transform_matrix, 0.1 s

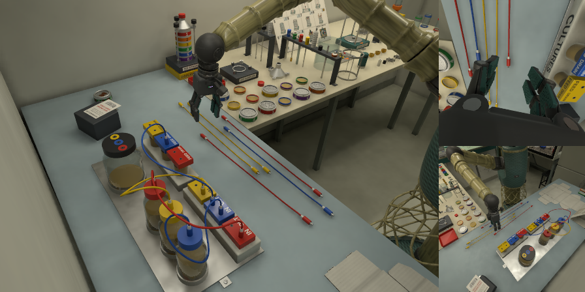R 859 -316 130, 7 -8 -99, 95 30 4, 60. Camera 929 621 737, -10 -77 -63, -99 12 1
matrix: -0.293 0.954 0.070 0.859 0.952 0.298 -0.077 -0.316 -0.094 0.044 -0.995 0.130; gripper: 0.060

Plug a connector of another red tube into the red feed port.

matrix: -0.458 0.889 0.016 0.857 0.889 0.458 -0.026 -0.319 -0.031 0.002 -1.000 0.116
